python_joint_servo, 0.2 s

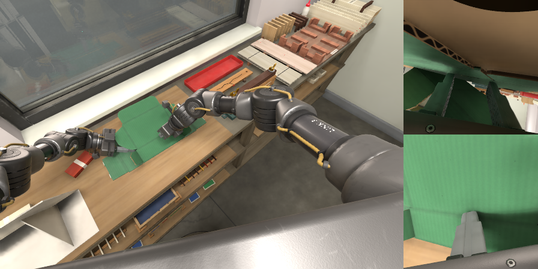R joints 64 4 -97 58 -34 -5 93, 605 73 54, 23 54 -81, 71 -66 -24, 0. L joints 58 26 -113 35 -2 63 -131, 594 208 29, 2 -88 -48, 100 2 1, 46. Torso joints 852. Base. Head -11 56. Camera 116 -14 736, 55 -10 -83, -18 -98 0
right.servo_j([1.125, 0.068, -1.692, 1.013, -0.592, -0.094, 1.624])
right.gripper.move(0.000)
left.servo_j([1.014, 0.447, -1.966, 0.605, -0.039, 1.097, -2.278])
left.gripper.move(0.046)
torso.move(0.852)
base.move(0.000, 0.000, 0.000)
head.move(-0.185, 0.976)

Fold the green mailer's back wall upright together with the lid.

right.servo_j([1.120, 0.053, -1.697, 0.977, -0.605, -0.072, 1.622])
left.servo_j([1.008, 0.429, -1.979, 0.574, -0.046, 1.099, -2.278])
torso.move(0.851)
